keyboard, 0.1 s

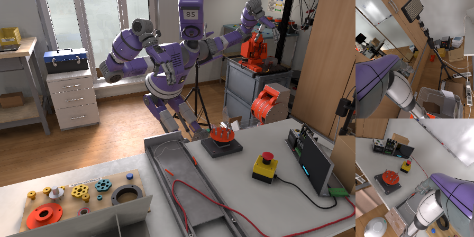R -62 383 1012, 0 100 0, 70 0 -71, 96, tips 15 -12 123, 21 106 124, 4 106 125, -13 107 122. L 529 353 1540, 0 100 0, -90 0 44, 96, tips 15 12 123, 21 -106 124, 4 -106 125, -13 -107 122. Base. Camera 688, -1 50 87, 100 1 0

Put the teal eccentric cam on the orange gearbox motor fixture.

B 4 -5 -0.6
